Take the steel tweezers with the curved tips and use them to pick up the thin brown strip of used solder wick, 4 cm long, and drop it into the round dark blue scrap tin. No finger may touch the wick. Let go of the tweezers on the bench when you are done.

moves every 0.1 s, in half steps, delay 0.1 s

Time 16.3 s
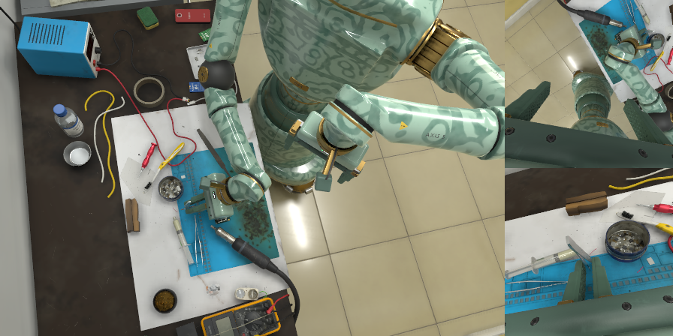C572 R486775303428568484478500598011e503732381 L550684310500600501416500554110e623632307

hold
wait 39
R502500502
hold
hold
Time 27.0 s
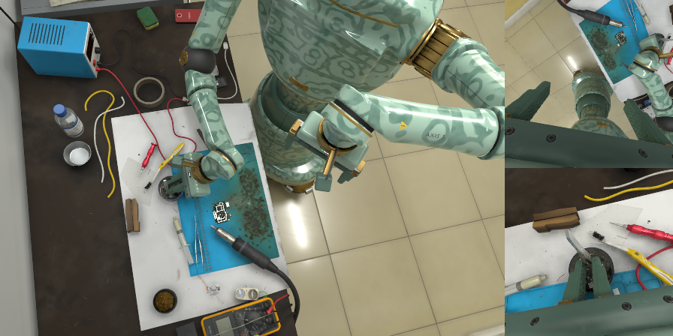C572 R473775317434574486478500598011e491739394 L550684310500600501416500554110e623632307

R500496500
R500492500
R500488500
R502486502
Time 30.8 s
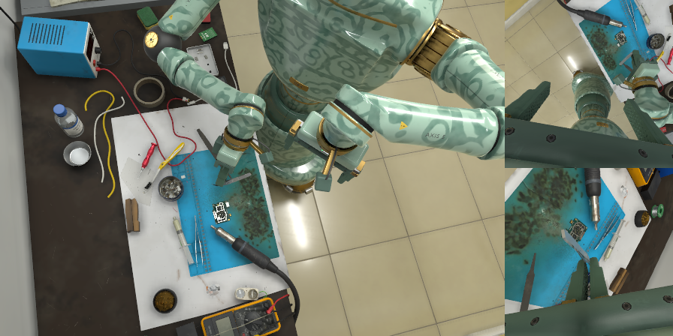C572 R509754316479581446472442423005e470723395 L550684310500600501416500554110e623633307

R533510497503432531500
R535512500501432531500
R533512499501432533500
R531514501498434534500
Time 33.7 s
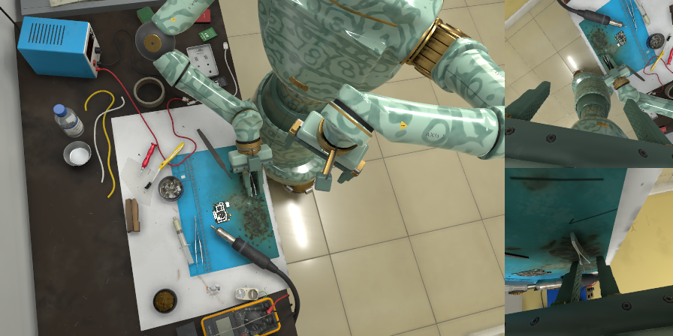C572 R533779316520563425597500525024e467716392 L550684310500600501416500554110e623633307

R499488504
R497470505500502500540
R497448514500502500540
R494438527500500500526
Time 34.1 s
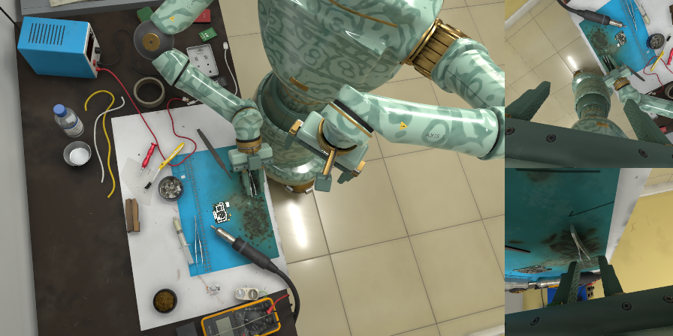C572 R533778316519564425597500525029e465715392 L550684310500600501416500554110e623633307

R492442537
R491452541
R491464539
R493472531
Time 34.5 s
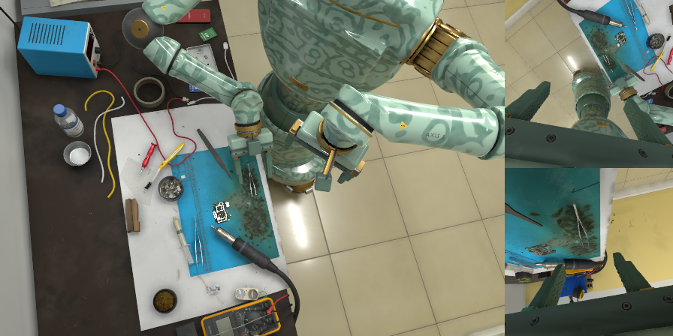C572 R531765323519563425597500525070e459709396 L550684310500600501416500554110e623632307

R497486520
hold
R500500500
hold
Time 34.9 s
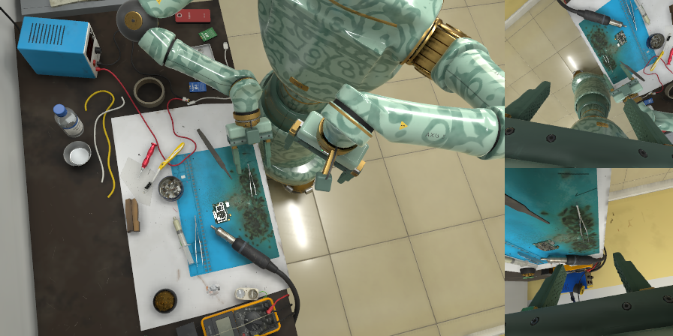C572 R530761328519563425597500525070e457707399 L550684310500600501416500554110e623632307

R500498500
hold
hold
hold
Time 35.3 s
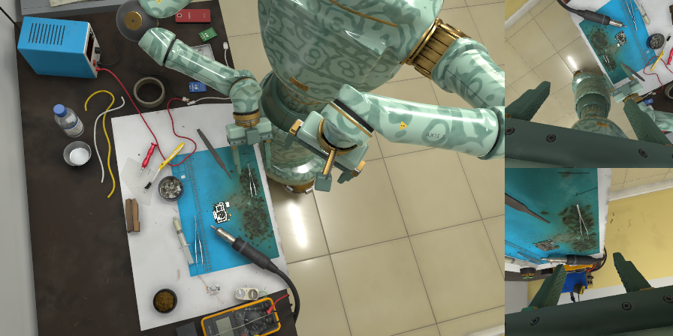C572 R530761328519563425597500525070e457707399 L550684310500600501416500554110e623632307

hold
hold
hold
hold
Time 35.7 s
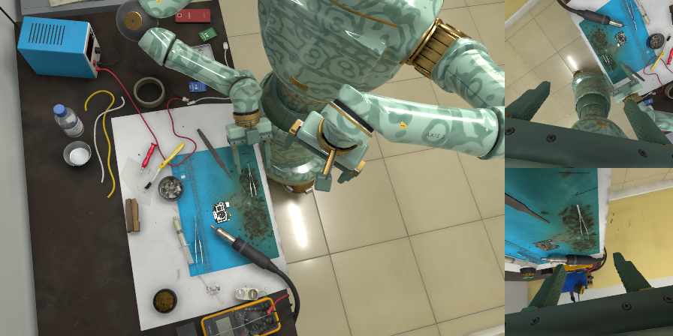C572 R530761328519563425597500525070e457707399 L550684310500600501416500554110e623632307

done
